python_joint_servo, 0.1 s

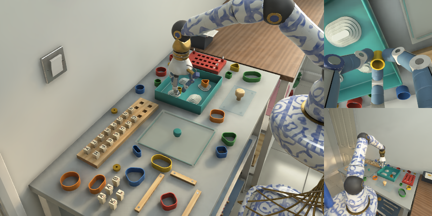R joints -31 45 -27 83 22 58 -37, 581 129 81, 0 0 -100, 81 58 -1, 16, tips 0 -16 147, 13 8 147, -15 8 146. Torso joints 561. Base. Camera 129 1099 864, 37 -68 -64, -87 -49 2
arm.servo_j([-0.549, 0.781, -0.475, 1.449, 0.386, 1.009, -0.637])
arm.gripper.move(0.016)
arm.move_thumb(0.000, -0.016, 0.147)
arm.move_index(0.013, 0.008, 0.147)
arm.move_middle(-0.015, 0.008, 0.146)
torso.move(0.561)
base.move(0.000, 0.000, 0.000)

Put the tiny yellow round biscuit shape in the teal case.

arm.servo_j([-0.444, 0.858, -0.477, 1.319, 0.407, 1.057, -0.632])
arm.gripper.move(0.001)
arm.move_thumb(0.000, -0.013, 0.145)
arm.move_index(0.009, 0.005, 0.145)
arm.move_middle(-0.010, 0.006, 0.144)
